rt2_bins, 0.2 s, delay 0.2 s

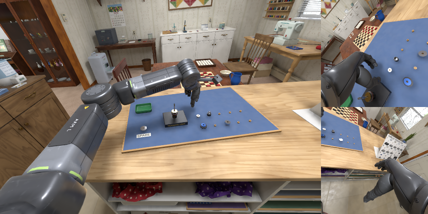R 428 -264 300, 0 0 -100, 100 0 0, 96, tips 15 -12 123, 21 106 124, 4 106 125, -13 107 122, -28 104 102. L 682 207 119, 1 0 -100, -99 -13 -1, 34, tips 14 -22 124, 23 -71 125, 7 -72 125, -10 -40 66, -21 -39 59. Base. Head 31 29. Camera 160 53 492, 66 46 -60, 52 -85 -8

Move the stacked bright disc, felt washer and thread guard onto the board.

0 128 128 128 128 128 128 0 128 128 128 128 128 128 128 128 128 128 128 128 128 128 128 111 150 132 128 128 128 154 128 128 128 128 127 128 128 128 128 128 128 128 128 128 128 128 128 128 128 128
